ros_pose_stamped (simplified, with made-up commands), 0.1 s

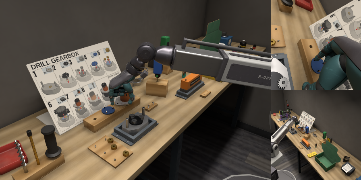R 748 184 104, -3 0 -100, 93 37 -3, 35, tips 15 8 122, 15 80 123, 7 36 86, -9 31 78, -18 32 70. Base. Camera 444 892 575, 28 -83 -48, -95 -31 -1
pose: {position: {x: 0.7476, y: 0.1844, z: 0.1043}, orientation: {x: -0.563, y: -0.826, z: 0.009, w: 0.013}}
gripper: {position: 0.0347}
thumb: {thumb_x: 0.0150, thumb_y: 0.0082, thumb_z: 0.1221}
index: {index_x: 0.0151, index_y: 0.0797, index_z: 0.1230}
middle: {middle_x: 0.0066, middle_y: 0.0362, middle_z: 0.0864}
ring: {ring_x: -0.0088, ring_y: 0.0312, ring_z: 0.0780}
little: {little_x: -0.0181, little_y: 0.0321, little_z: 0.0701}
base: {forward: 0.0000, left: 0.0000, turn_left: 0.000}

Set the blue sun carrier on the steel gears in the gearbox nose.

pose: {position: {x: 0.7621, y: 0.1811, z: 0.1000}, orientation: {x: -0.622, y: -0.783, z: 0.011, w: 0.016}}
gripper: {position: 0.0325}
thumb: {thumb_x: 0.0150, thumb_y: 0.0116, thumb_z: 0.1221}
index: {index_x: 0.0150, index_y: 0.0815, index_z: 0.1227}
middle: {middle_x: 0.0065, middle_y: 0.0362, middle_z: 0.0862}
ring: {ring_x: -0.0094, ring_y: 0.0311, ring_z: 0.0780}
little: {little_x: -0.0178, little_y: 0.0319, little_z: 0.0703}
